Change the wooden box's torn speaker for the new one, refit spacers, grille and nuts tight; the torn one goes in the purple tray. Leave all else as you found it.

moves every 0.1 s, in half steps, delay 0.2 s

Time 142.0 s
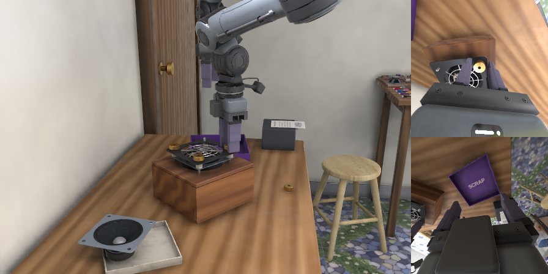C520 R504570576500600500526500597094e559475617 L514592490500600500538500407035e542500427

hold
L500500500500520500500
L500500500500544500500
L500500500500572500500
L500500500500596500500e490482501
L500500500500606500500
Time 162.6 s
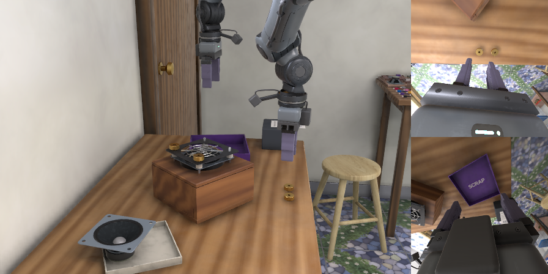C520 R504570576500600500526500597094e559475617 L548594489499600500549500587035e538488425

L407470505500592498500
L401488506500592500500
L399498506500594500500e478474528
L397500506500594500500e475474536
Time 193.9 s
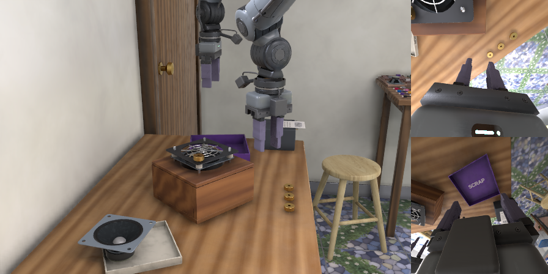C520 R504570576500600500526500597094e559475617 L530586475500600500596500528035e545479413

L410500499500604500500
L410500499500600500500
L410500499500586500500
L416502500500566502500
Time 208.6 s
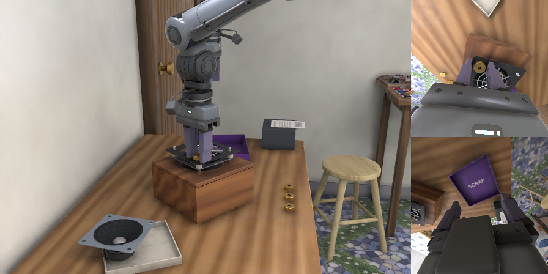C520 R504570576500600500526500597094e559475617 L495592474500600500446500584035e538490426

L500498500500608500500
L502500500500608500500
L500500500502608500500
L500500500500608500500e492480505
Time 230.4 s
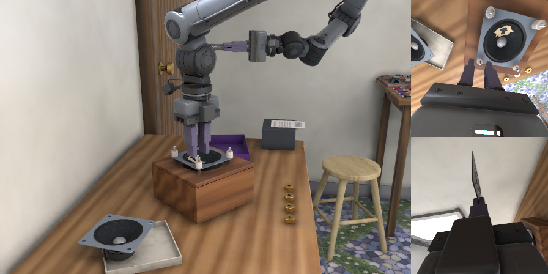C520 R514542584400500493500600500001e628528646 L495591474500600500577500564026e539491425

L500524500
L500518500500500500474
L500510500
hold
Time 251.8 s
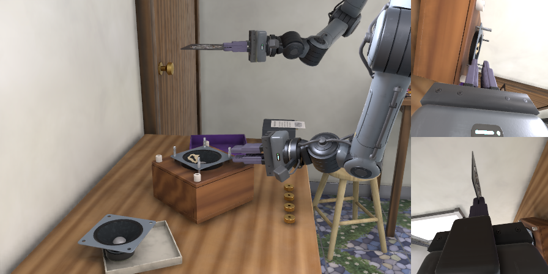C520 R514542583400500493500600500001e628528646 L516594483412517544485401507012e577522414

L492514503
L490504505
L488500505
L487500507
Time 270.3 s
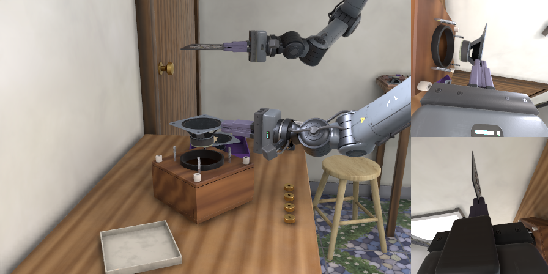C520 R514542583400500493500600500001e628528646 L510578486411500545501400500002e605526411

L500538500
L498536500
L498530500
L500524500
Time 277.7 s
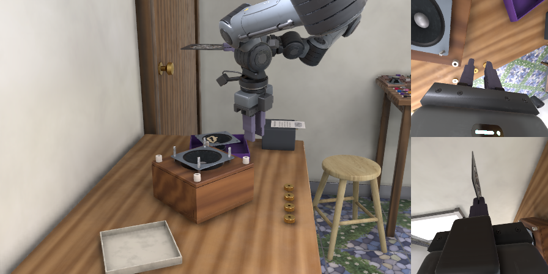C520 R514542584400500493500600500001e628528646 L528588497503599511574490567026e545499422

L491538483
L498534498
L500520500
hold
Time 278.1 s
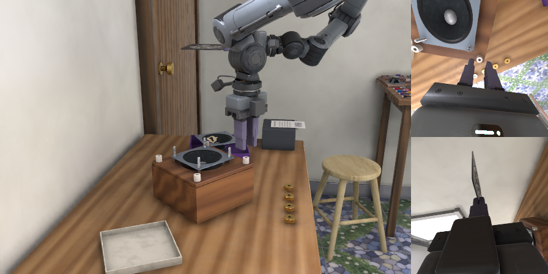C520 R514542584400500493500600500001e628528646 L524593489500600500577500563026e544498423

hold
L500500500
hold
hold
L502502502
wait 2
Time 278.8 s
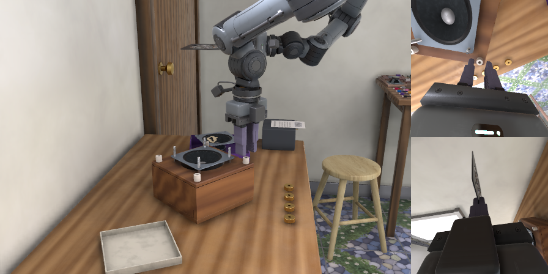C520 R514542583400500493500600500001e628528646 L524595489500600500577500563026e544499424

hold
L498508500
L498518498
L500524498
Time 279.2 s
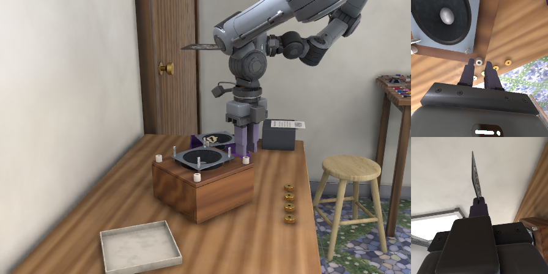C520 R514542583400500493500600500001e628528646 L524596489500600500577500563026e544499424

L500522500500500500474
L500514502
L500506502
L500502500
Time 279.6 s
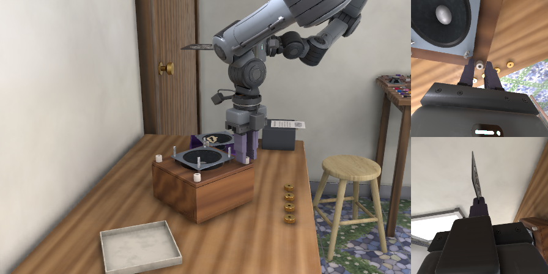C520 R514542584400500493500600500001e628528646 L524600489500600500577500564026e544501425

hold
hold
L500490500
L500474500
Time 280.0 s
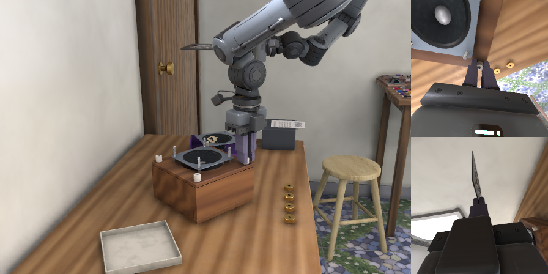C520 R514542583400500493500600500001e628528646 L524600489500600500577500564014e544501425

L500452500
L496438500e486464495
L478444502e480460500
L460460505e475464514
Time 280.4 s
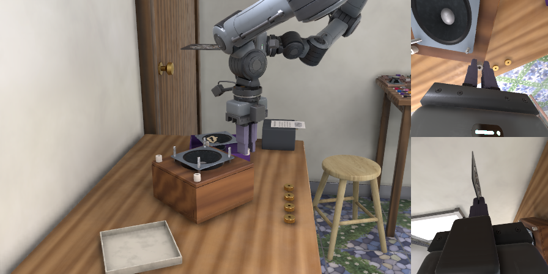C520 R514542583400500493500600500001e628528646 L524591489500600500577500563014e543496423

L455482507e474470520
L460496505
L478500502
L494500500
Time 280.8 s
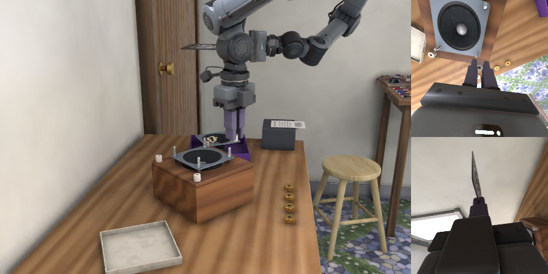C520 R514542584400500493500600500001e628528646 L515585490500600500577500564014e538490426

hold
hold
L500506500
L500512502
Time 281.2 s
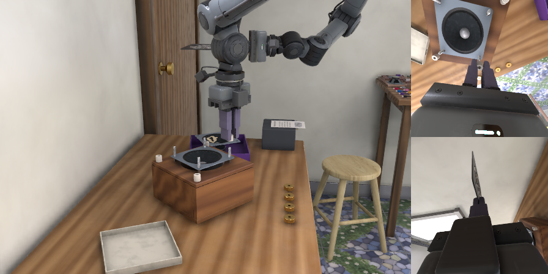C520 R514542583400500493500600500001e628528646 L514585490500600500577500564014e538490426

L500516502
L500518500
L500516500
L500512500
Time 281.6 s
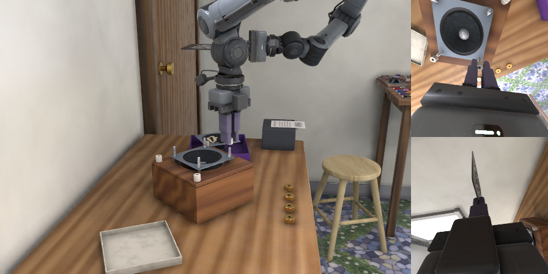C520 R514542584400500493500600500001e628528646 L514589490500600500577500563014e538492427

L498510500
L500510500
L500506500
hold
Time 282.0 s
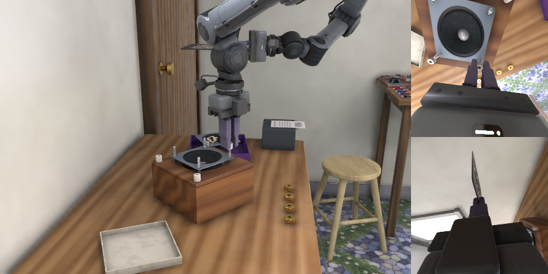C520 R514542583400500493500600500001e628528646 L514591490500600500577500564014e538493428

hold
L500506500
L500514500
L500520502
L500520500
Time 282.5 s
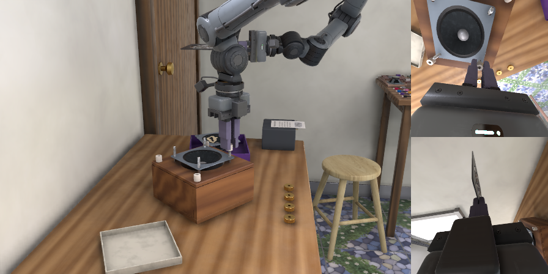C520 R514542583400500493500600500001e628528646 L514593490500600500577500563014e539494428

L500514500
L500506500500500500512
L500504500
hold
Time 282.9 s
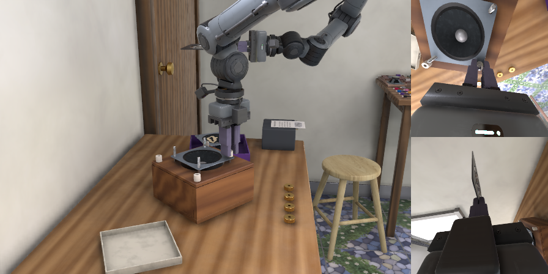C520 R514542583400500493500600500001e628528646 L514596490500600500577500564014e539495429

L500502500
hold
hold
hold
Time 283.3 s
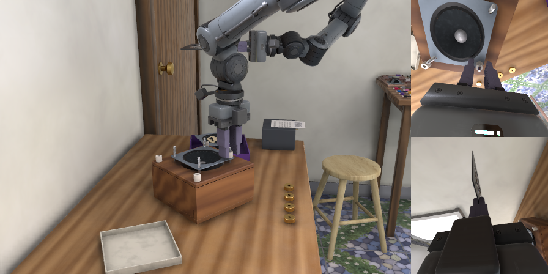C520 R514542583400500493500600500001e628528646 L514597490500600500577500563026e539495429

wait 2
L500494500
L500486500
L498472500
L496462506
L481464535
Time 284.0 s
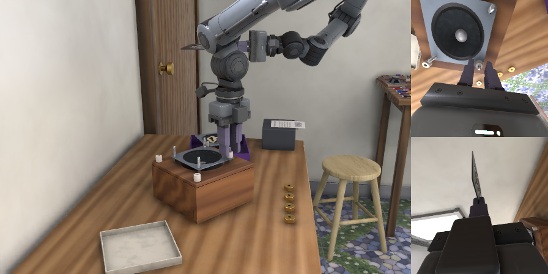C520 R514542583400500493500600500001e628528646 L514593490500600500577500563026e539494428

L467474570
L457486591e455492587
L455498593e456486599
L453510587
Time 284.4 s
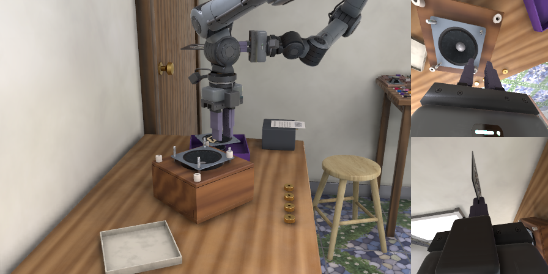C520 R514542584400500493500600500001e628528646 L507588503500600500577499563026e532492440

L460522577
L478532546
L493534513500502502500
L500522498
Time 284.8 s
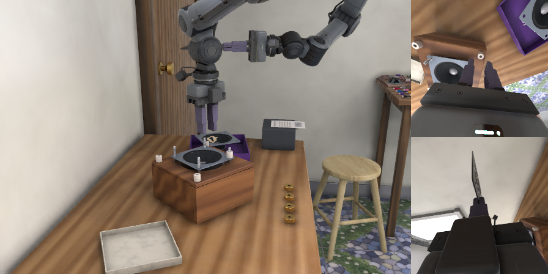C520 R514542584400500493500600500001e628528646 L499592519501600500577499563026e527494459

hold
hold
hold
L500510498
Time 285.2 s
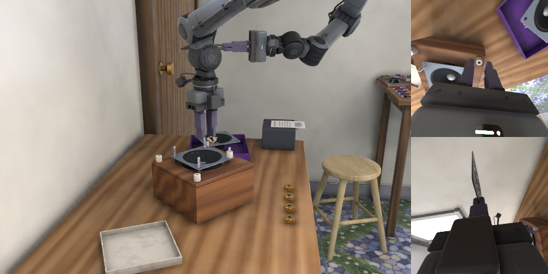C520 R514542584400500493500600500001e628528646 L499595519500600500578500563026e528495459

L498522498
L500526498
L500522500500500500474
L500514500
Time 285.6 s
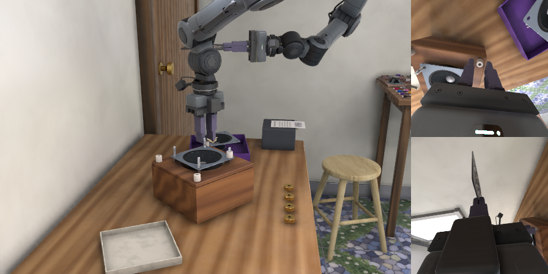C520 R514542584400500493500600500001e628528646 L499598519500600500578500563026e528497460

L500506500
hold
hold
hold
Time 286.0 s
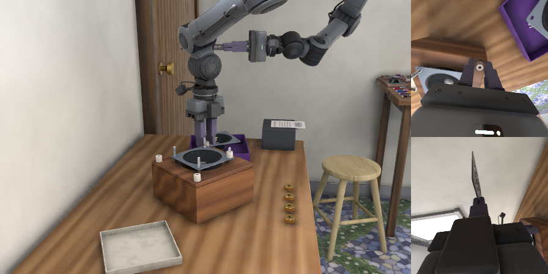C520 R514542583400500493500600500001e628528646 L499600519500600500578500563016e529498461

hold
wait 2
L500488500
L500474500
L500452500
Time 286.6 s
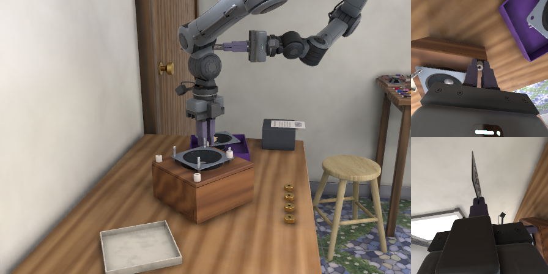C520 R514542584400500493500600500001e628528646 L499599519500600500578500563014e529497460

L498438496
L498444478
L497462460
L497482456
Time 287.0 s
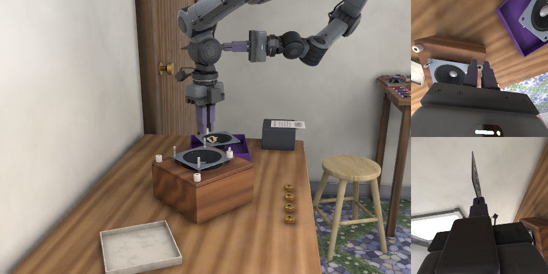C520 R514542584400500493500600500001e628528646 L499588517500600500578500563014e527492455

L497496462
L498500478
hold
hold
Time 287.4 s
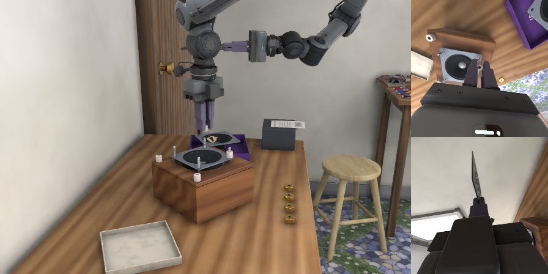C520 R514542583400500493500600500001e628528646 L498586509500600500578500563014e528490448

hold
L500506500
L500512500
L500516502
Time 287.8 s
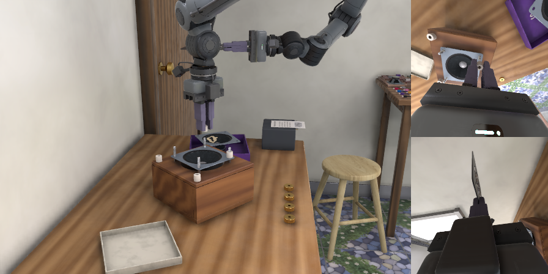C520 R514542583400500493500600500001e628528646 L498586509500600500578500563014e528490448

L500518502
L500516500
L500514500
L498512500
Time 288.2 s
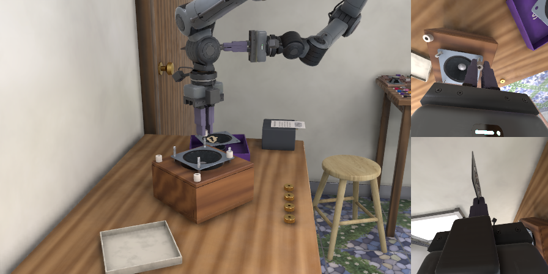C520 R514542584400500493500600500001e628528646 L498590509500600500578500563014e529492449

L500510500
L500506500
hold
hold
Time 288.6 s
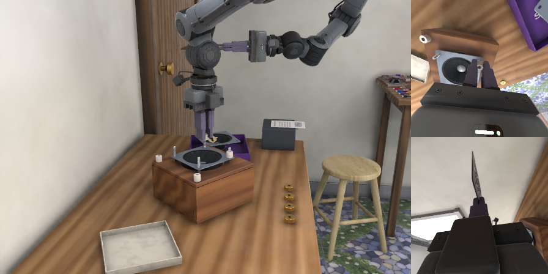C520 R514542583400500493500600500001e628528646 L498592509500600500578500563014e529493450

hold
L500506500
L500514500
L500518500
L500520500
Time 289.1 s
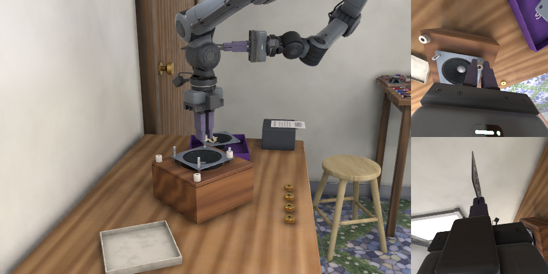C520 R514542583400500493500600500001e628528646 L498593509500600500578500563014e529493450

L500514500
L500508500500500500512
L500504500
hold
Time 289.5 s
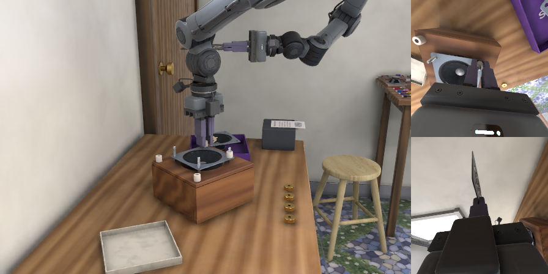C520 R514542583400500493500600500001e628528646 L498596509500600500578500563014e529495451

hold
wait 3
L500494500
L500486500
L498474500
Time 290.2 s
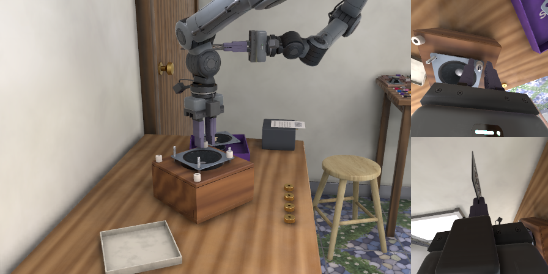C520 R514542583400500493500600500001e628528646 L499597509500600500578500563026e529495451

L492464497
L463464483
L432472467
L413484455
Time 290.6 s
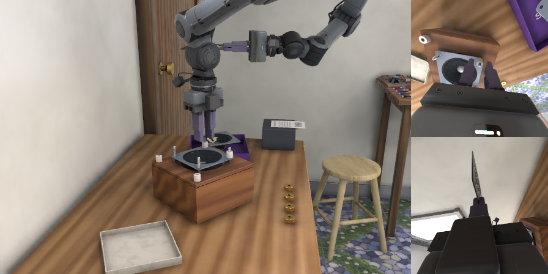C520 R514542583400500493500600500001e628528646 L497590508500600500578500563026e528491449

L407496453
L411510457
L423524462
L452532478
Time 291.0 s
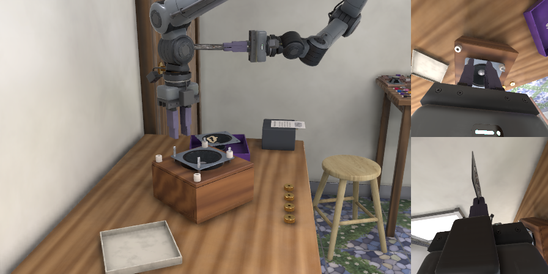C520 R514542583400500493500600500001e628528646 L478588498501600500578500563026e526489455

L485534493
L500522500
L500508498
hold
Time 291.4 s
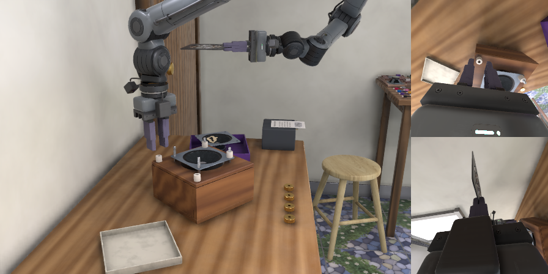C520 R514542584400500493500600500001e628528646 L469594494501600500578499563026e526492463

L500500500
L502502500
L502512500
L500520498
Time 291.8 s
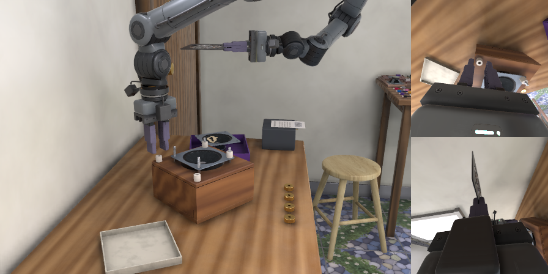C520 R514542583400500493500600500001e628528646 L469595494500600500578500563026e526492463

L500524498
L500522500500500500474
L500514500
L500506500
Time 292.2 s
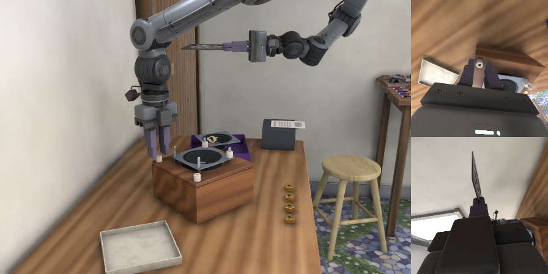C520 R514542583400500493500600500001e628528646 L469599494500600500578500563026e527495466

L500502500
hold
hold
L500490500
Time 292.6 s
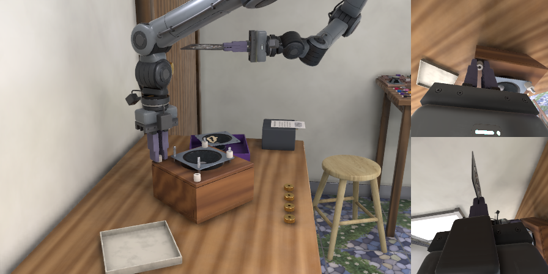C520 R514542583400500493500600500001e628528646 L469600494500600500578500563014e527495466

L500476500
L498452500
L502436500
L522444498
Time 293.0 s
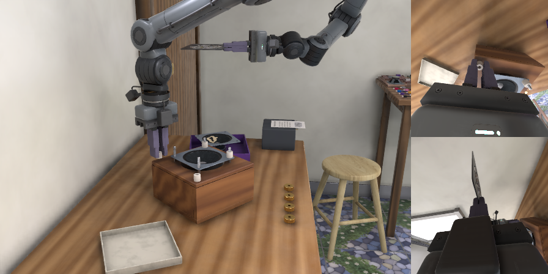C520 R514542584400500493500600500001e628528646 L469595494500600500578500563014e526492462

L542462497
L548482496
L540496499
L522502500
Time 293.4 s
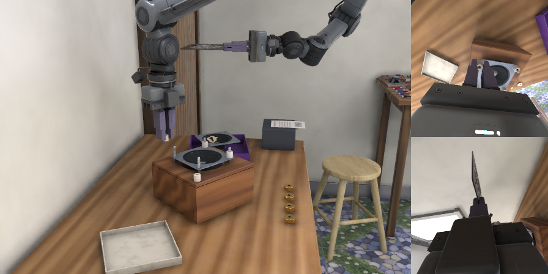C520 R514542583400500493500600500001e628528646 L477585493500600500578500563014e527487450

hold
L500500500
hold
hold
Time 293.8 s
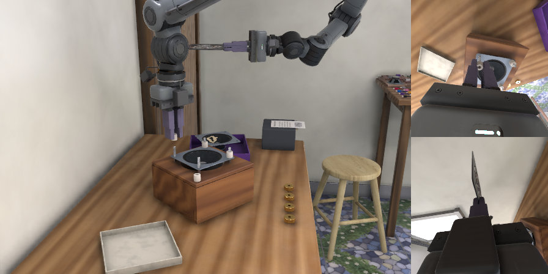C520 R514542583400500493500600500001e628528646 L480586493500600500578500563014e528487447

L500504500
L500510500
L500516498
L500518498
L500516500
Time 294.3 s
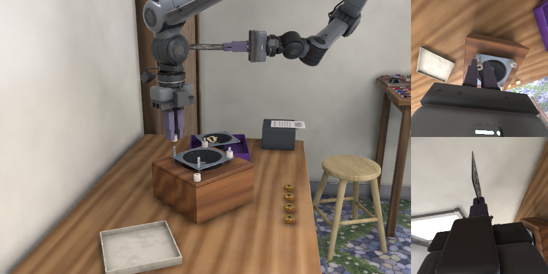C520 R514542583400500493500600500001e628528646 L480587493500600500578500563014e528488448

L500512502
L500510500
L500510500
hold
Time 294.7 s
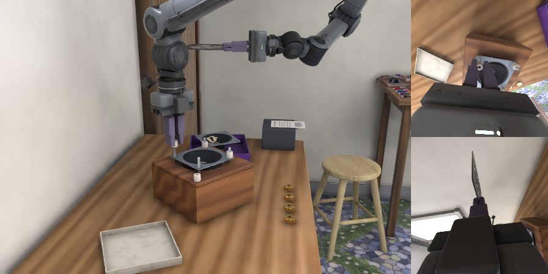C520 R514542583400500493500600500001e628528646 L480590493500600500578500563014e528490449

hold
hold
hold
L498506500
L498514500
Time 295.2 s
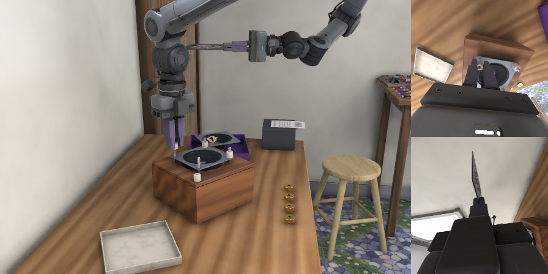C520 R514542583400500493500600500001e628528646 L480591493500600500578500563014e528490449

L500520500
L502520500
L502514500
L500508500500500500512
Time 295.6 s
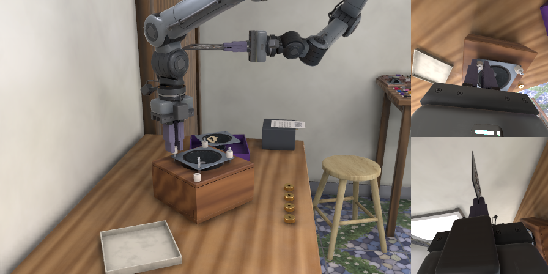C520 R514542583400500493500600500001e628528646 L480595493500600500578500563014e528492451

L498504500
hold
L500502500
hold
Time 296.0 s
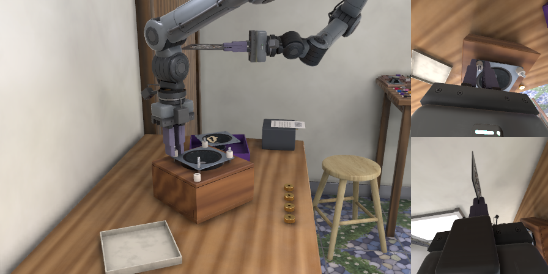C520 R514542583400500493500600500001e628528646 L480596493500600500578500563026e529493451

L500500500
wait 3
L500494500
L500486500
L498472500
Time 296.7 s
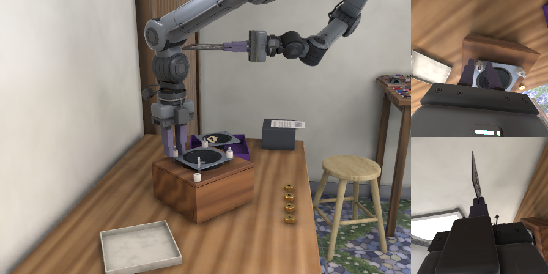C520 R514542583400500493500600500001e628528646 L480596493500600500578500563026e529493451

L502462494
L519464463
L535474431
L543486411
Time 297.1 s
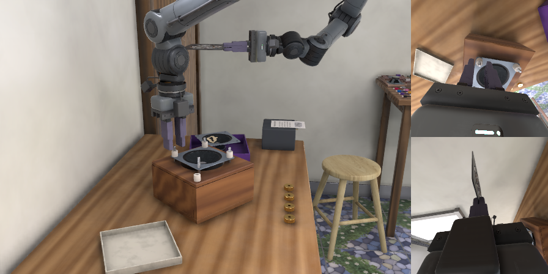C520 R514542584400500493500600500001e628528646 L480590492500600500578500563026e529489444

L545498407
L545512413e540486423
L540526423
L523532456
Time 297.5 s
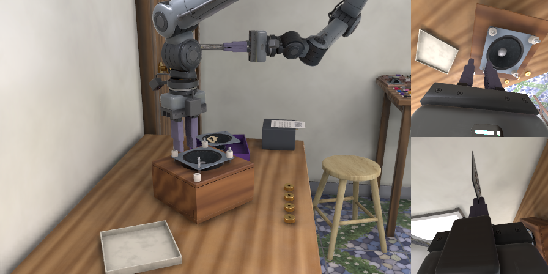C520 R514542583400500493500600500001e628528646 L490588472500600500578500563026e538485425

L507534487500500500500
L498520502
L500506500
hold
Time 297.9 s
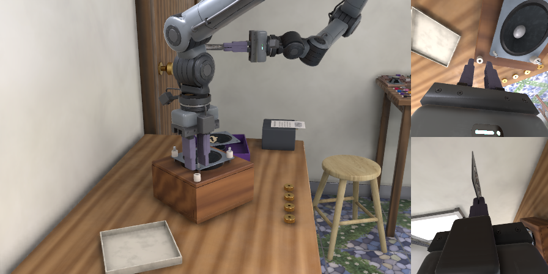C520 R514542584400500493500600500001e628528646 L494594464500600500578500563026e540487422

hold
L500512502
L500522502
L502524500
